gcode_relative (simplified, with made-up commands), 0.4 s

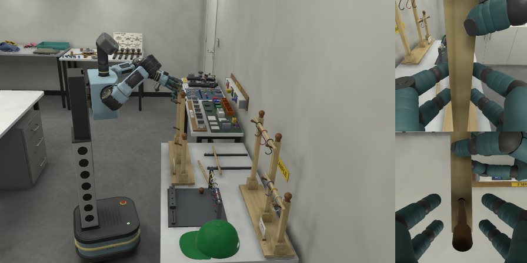R 508 -7 416, 88 -21 -42, 23 97 0, 46, tips 19 -31 131, 19 31 131, -19 31 131, -19 -31 131. L 517 -2 323, -23 -96 -17, -97 23 0, 17, tips 19 16 130, 19 -17 130, -19 -17 130, -19 16 130. Base. Camera -102 -2004 1060, 32 85 -42, 94 -33 5

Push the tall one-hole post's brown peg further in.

T1 G91 G1 X19.4 Y-4.3 Z-9.2 A0.0 B0.0 C0.0 S46.7
T2 G91 G1 X0.0 Y0.0 Z0.0 A0.0 B0.0 C0.0 S2.2
